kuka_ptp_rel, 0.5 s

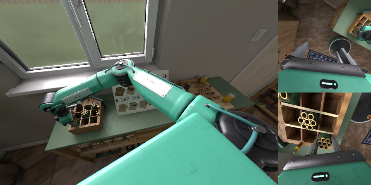R joints 87 -12 -106 69 -87 74 -15, 541 201 94, 0 0 -100, -100 -10 0, 45. L joints -12 119 22 98 119 -94 17, 491 507 442, 0 0 -100, 0 -100 0, 110. Torso joints 647. Base. Head -28 48. Camera 124 -34 656, 59 -32 -74, -48 -88 0

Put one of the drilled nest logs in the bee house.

R: PTP_REL {A1 0.17, A2 -0.27, A3 0.05, A4 -0.31, A5 0.35, A6 0.71, A7 -0.42}
R: GRIP(59.8)
L: PTP_REL {A1 0.09, A2 -0.05, A3 -0.03, A4 0.07, A5 -0.03, A6 -0.02, A7 0.04}
